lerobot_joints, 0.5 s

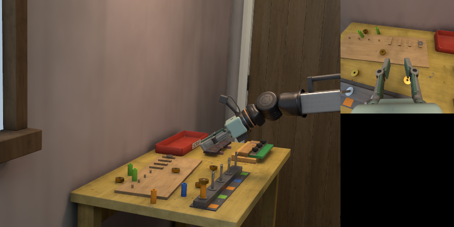R joints 8 79 98 98 37 -31 134, 868 -45 868, 79 20 -57, 24 -97 0, 36. Torso joints 637. Camera 415 1450 1220, 35 -92 -17, -93 -37 4
{"j1.pos": 8.1, "j2.pos": 78.6, "j3.pos": 98.2, "j4.pos": 98.2, "j5.pos": 36.9, "j6.pos": -31.1, "j7.pos": 134.1, "grip.pos": 37, "t1.pos": 637.4}

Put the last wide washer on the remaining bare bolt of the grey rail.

{"j1.pos": 11.1, "j2.pos": 78.3, "j3.pos": 161.9, "j4.pos": 161.9, "j5.pos": 39.6, "j6.pos": -32.3, "j7.pos": 130.4, "grip.pos": 37, "t1.pos": 637.4}
